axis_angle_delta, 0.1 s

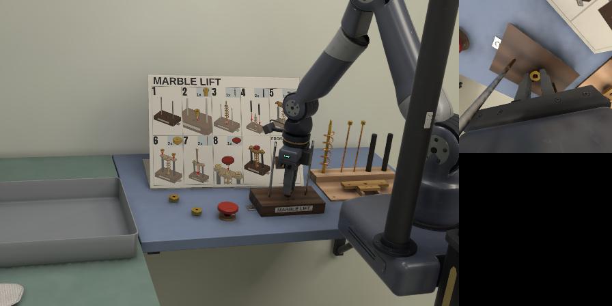R 347 218 53, 0 1 -100, 77 -64 0, 20. Base. Camera -1137 889 805, 87 -30 -38, -29 -95 9

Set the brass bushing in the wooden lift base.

position: 0.0 -0.1 -1.4; rotation: -1.00 0.08 0.04 0.4; gripper: 0.0
base: 0.0 0.0 0.0
